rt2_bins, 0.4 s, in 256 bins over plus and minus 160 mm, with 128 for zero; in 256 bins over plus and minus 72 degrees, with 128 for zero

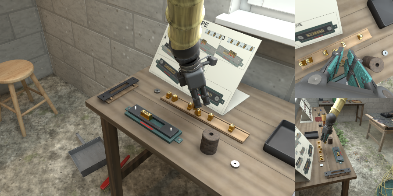R 810 -458 873, 29 -20 -94, -70 -71 -7, 15. Base. Camera 150 -764 1416, 62 50 -61, 63 -77 0

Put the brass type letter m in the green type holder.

0 87 169 127 129 129 85 255 128 128 128
